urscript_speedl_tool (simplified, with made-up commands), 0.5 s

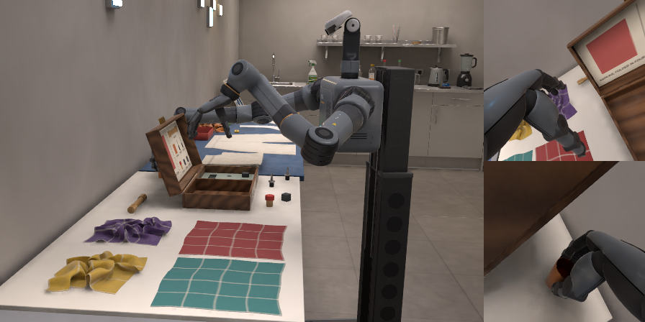R -322 524 2251, -7 98 -21, -63 -21 -75, 35, tips 17 19 123, 26 72 125, 6 70 125, -13 40 60. L -97 297 1758, 0 100 0, 100 0 6, 96, tips 17 13 122, 29 -106 123, 6 -107 125, -18 -107 121. Base. Camera 1415, 0 21 98, 100 -1 0

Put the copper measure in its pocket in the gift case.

right: speedl(in_tool([0.000, 0.000, -0.001, 0.00, 0.00, 0.00]), a=5)
right: rq_move(201)
right: set_thumb([0.000, 0.003, 0.000])
right: set_index([0.000, 0.000, 0.000])
right: set_middle([0.000, 0.000, 0.000])
right: set_ring([0.000, 0.002, -0.003])
left: speedl(in_tool([0.000, 0.000, 0.000, 0.00, 0.00, 0.00]), a=5)
left: rq_move(0)
left: set_thumb([0.000, 0.000, 0.000])
left: set_index([0.000, 0.000, 0.000])
left: set_middle([0.000, 0.000, 0.000])
left: set_ring([0.000, 0.000, 0.000])
set_base([0.000, 0.000, 0.000])
